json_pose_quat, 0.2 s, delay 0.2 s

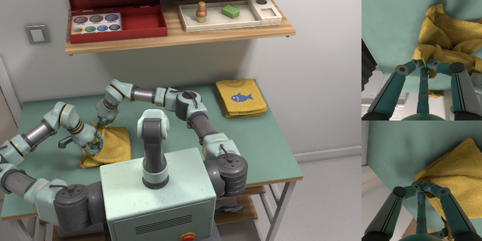R 624 127 881, 31 36 -88, -91 -15 -38, 2, tips 0 -3 146, 4 6 147, -14 7 143. L 468 153 884, 5 -37 -93, 79 58 -19, 7, tips 0 20 143, 7 4 146, -7 3 147. Base. Camera -544 93 1993, 69 -19 -70, -26 -97 1
{"right": {"position": [0.624, 0.127, 0.881], "rotation": [0.241, -0.759, 0.605, -0.009], "gripper": 0.002, "thumb": [0.000, -0.003, 0.146], "index": [0.004, 0.006, 0.147], "middle": [-0.014, 0.007, 0.143]}, "left": {"position": [0.468, 0.153, 0.884], "rotation": [0.104, 0.429, 0.883, -0.157], "gripper": 0.007, "thumb": [0.000, 0.020, 0.143], "index": [0.007, 0.004, 0.146], "middle": [-0.007, 0.003, 0.147]}, "base": [0.000, 0.000, 0.000]}

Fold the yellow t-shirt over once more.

{"right": {"position": [0.626, 0.145, 0.855], "rotation": [0.220, -0.759, 0.612, 0.015], "gripper": 0.025, "thumb": [0.000, 0.021, 0.128], "index": [-0.026, -0.016, 0.118], "middle": [0.009, -0.005, 0.127]}, "left": {"position": [0.471, 0.171, 0.856], "rotation": [0.105, 0.429, 0.883, -0.161], "gripper": 0.029, "thumb": [0.000, 0.003, 0.135], "index": [-0.028, 0.016, 0.118], "middle": [0.028, 0.016, 0.118]}}
